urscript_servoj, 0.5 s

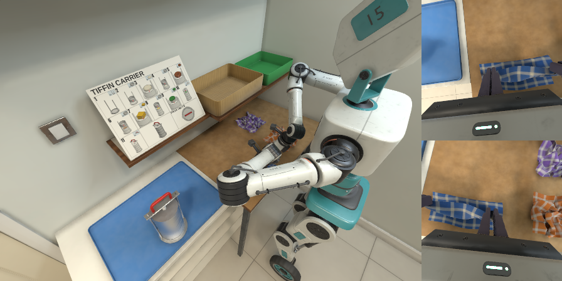R joints 99 -4 -118 119 -118 79 134, 344 23 94, 45 -2 -89, -6 -100 0, 9. L joints 93 57 -124 144 -143 71 96, 364 205 97, 45 -3 -89, -6 -100 0, 2. Torso joints 390. Base. Camera 62 746 900, 51 -52 -69, -75 -66 -5
servoj([1.7232, -0.0759, -2.0521, 2.0838, -2.0588, 1.3716, 2.3399]) # right
rq_move(237) # right
servoj([1.6317, 1.0014, -2.1577, 2.5133, -2.4914, 1.2478, 1.6765]) # left
rq_move(251) # left
set_torso([0.390])
set_base([0.000, 0.000, 0.0000])

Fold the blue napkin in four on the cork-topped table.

servoj([1.7718, -0.0044, -2.0098, 2.0688, -2.0001, 1.3447, 2.2342]) # right
rq_move(242) # right
servoj([1.7001, 0.9921, -2.0984, 2.4733, -2.3544, 1.2363, 1.6075]) # left
rq_move(250) # left
set_base([0.000, 0.000, -0.0002])
